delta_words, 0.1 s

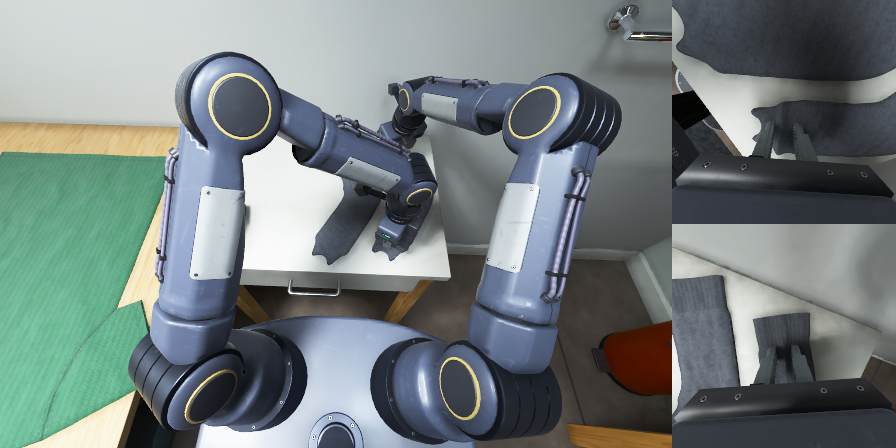R 151 628 593, -10 97 24, 91 -1 41, 21. L 129 630 320, 1 100 0, 54 0 84, 26. Base. Head 3 60. Camera 1444, 0 87 50, 100 0 0

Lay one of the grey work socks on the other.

R down 5 tipaway 0 close 10 L down 4 away 2 tipaway 0 close 10 B500500500
